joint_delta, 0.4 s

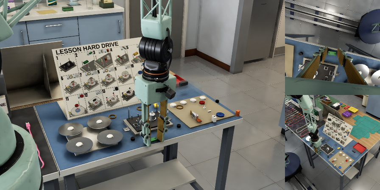R joints -6 57 121 -1 2 -66, 658 67 21, 0 0 -100, -95 30 0, 46. Torso joints 288. Base. Camera -110 -517 665, 69 57 -44, 64 -77 0

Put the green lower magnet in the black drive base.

R500501500500500500477 B500500500
